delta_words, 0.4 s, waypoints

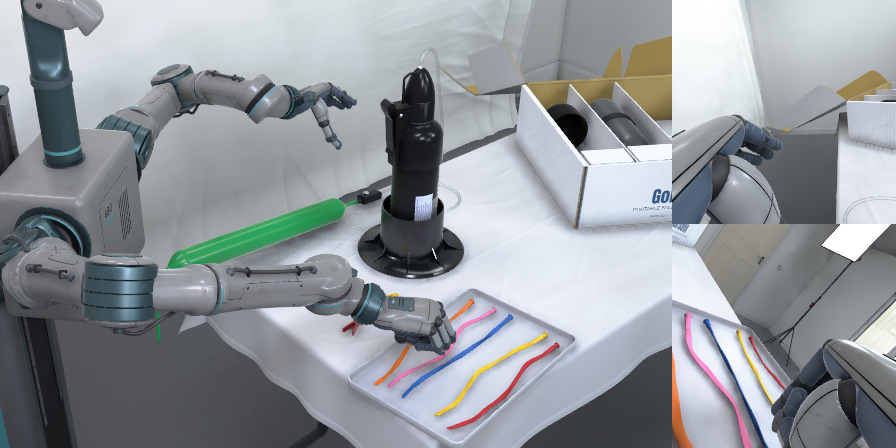R 168 966 1195, 43 90 -3, 90 -43 -7, 0, tips 22 45 80, 18 50 119, 6 36 87, -9 31 78, -20 32 71. L 20 840 1768, 63 77 14, -25 37 -90, 93, tips 15 10 122, 21 -104 119, 4 -105 123, -12 -106 119, -28 -101 99. Camera 1007, 0 52 85, 100 -1 0

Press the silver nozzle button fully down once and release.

R right 3 down 14 away 6 tipright 1t500500500i500499500m500500501r499500500l501500501 L right 0t500500500i500500500m500501500r500500500l500500500
